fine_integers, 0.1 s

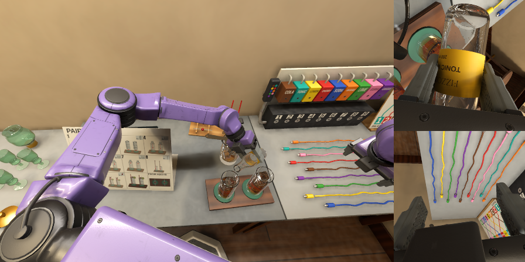R 488 -377 1115, 33 -38 -86, 76 65 0, 94. L 477 -83 998, -14 -68 -72, -6 -72 69, 53. Base. Head 20 51. Camera 122 26 1536, 59 22 -78, 34 -94 0
48811,-37710,111492,11155,24013,-2984,9400,47660,-8311,99781,23716,-1420,-1427,5251,0,0,0,3478,8886

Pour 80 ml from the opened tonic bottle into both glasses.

48789,-37705,111504,11155,24011,-2982,9400,47496,-8203,99725,23875,-1243,-1865,4299,9,-5,3,3463,8886
